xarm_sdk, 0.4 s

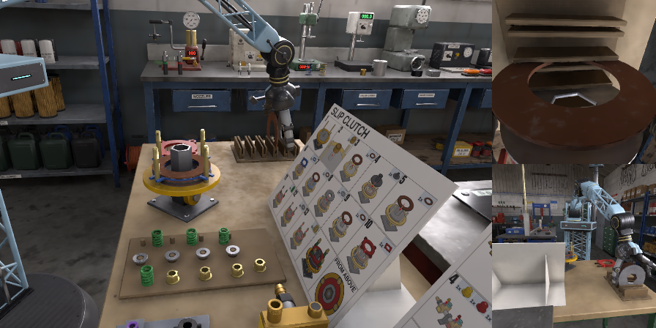R 805 560 924, 9 26 -96, -44 88 19, 152, tips 0 -90 176, 30 124 158, 0 87 178, -30 125 157. Base. Camera 991 -570 1308, -24 88 -41, 96 28 4
arm.set_servo_cartesian([805.5, 560.4, 924.5, 168.6, 11.3, -155.5])
arm.set_gripper_position(850)
arm.move_thumb(0.0, -89.7, 175.7)
arm.move_index(30.3, 123.6, 158.1)
arm.move_middle(0.0, 87.4, 177.7)
arm.move_ring(-30.3, 124.9, 156.8)
base.move(0.0, 0.0, 0.0)

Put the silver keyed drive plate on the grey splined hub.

arm.set_servo_cartesian([805.4, 560.0, 922.8, 168.7, 11.4, -155.5])
arm.set_gripper_position(812)
arm.move_thumb(0.0, -83.7, 175.7)
arm.move_index(30.3, 125.4, 157.0)
arm.move_middle(0.0, 81.4, 177.7)
arm.move_ring(-30.3, 125.3, 156.4)
